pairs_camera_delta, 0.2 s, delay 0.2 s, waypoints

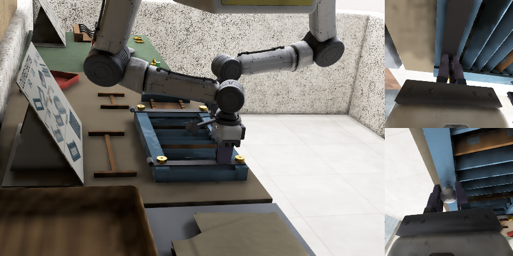R 83 -14 1559, -10 93 36, -97 -1 -24, 28. L 82 79 1371, -9 93 36, -23 -37 90, 7. Base. Camera 1412, 9 -93 -36

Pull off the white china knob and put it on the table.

R: position x=-1 y=-16 z=+3 rotation rx=-0.1 ry=+0.0 rz=-0.1 grip=-28 | L: position x=+1 y=-15 z=-6 rotation rx=+0.1 ry=-0.1 rz=+0.1 grip=+1 | base forward=+0 left=+0 turn_left=+0.0
